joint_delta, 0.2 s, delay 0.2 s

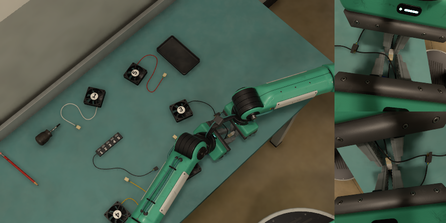R joints 80 10 -83 94 -98 91 -14, 526 86 13, -1 9 -100, 99 13 0, 9. L joints 61 55 -69 117 94 -53 -30, 523 114 16, 10 -70 -70, -99 -13 -1, 24. Torso joints 497. Base. Camera 143 454 1489, 34 -13 -93, -44 -90 -4

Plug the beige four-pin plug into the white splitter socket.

R500500500500500500500491 L499532515509531489475501 B500500500
